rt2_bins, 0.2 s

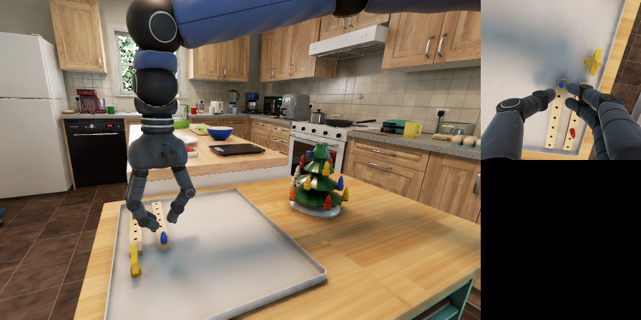R 785 84 75, -1 2 -100, 22 98 2, 17, tips 0 -21 176, 15 19 178, -15 19 178. Base. Camera 370 261 318, 69 -67 -26, -69 -72 3

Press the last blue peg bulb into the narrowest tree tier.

0 128 128 127 128 128 128 225 128 128 128 128 128 128 128 128 128 128 128 128
